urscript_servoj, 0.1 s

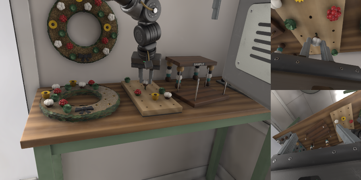R joints 144 -5 -131 104 -33 43 -159, 457 -15 334, 0 0 -100, 0 100 0, 110. L joints 90 27 -110 85 -55 -12 133, 643 203 68, 33 -9 -94, 26 97 0, 28. Torso joints 743. Camera -120 323 328, 92 -10 -37, -8 -100 5
servoj([2.5187, -0.0826, -2.2900, 1.8110, -0.5714, 0.7518, -2.7805]) # right
rq_move(0) # right
servoj([1.5764, 0.4692, -1.9278, 1.4913, -0.9648, -0.2081, 2.3143]) # left
rq_move(191) # left
set_torso([0.743])

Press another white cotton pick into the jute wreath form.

servoj([2.5162, -0.0866, -2.2899, 1.8077, -0.5716, 0.7516, -2.7795]) # right
servoj([1.6181, 0.5420, -1.9592, 1.5111, -0.9267, -0.1411, 2.1838]) # left
rq_move(212) # left
set_torso([0.744])
